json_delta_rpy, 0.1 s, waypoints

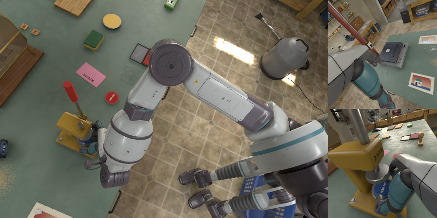R 687 -515 42, 54 -46 -70, -64 -77 0, 33, tips 23 21 138, 24 95 139, 8 54 93. L 847 -76 587, 0 0 -100, -100 0 0, 119, tips 22 14 152, 30 -130 154, 6 -130 154. Camera 648 -289 984, -32 -23 -92, -90 37 23

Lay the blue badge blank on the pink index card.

{"right": {"position": {"x": 0.0, "y": 0.1, "z": -6.8}, "grip": 0.29, "thumb": {"thumb_x": 0.7, "thumb_y": 0.0, "thumb_z": 0.2}, "index": {"index_x": -0.3, "index_y": 1.1, "index_z": 0.2}, "middle": {"middle_x": 0.0, "middle_y": 0.1, "middle_z": -0.5}}, "left": {"position": {"x": -0.4, "y": -0.5, "z": 0.6}, "rotation": {"roll": 0.0, "pitch": -0.2, "yaw": 0.1}}}
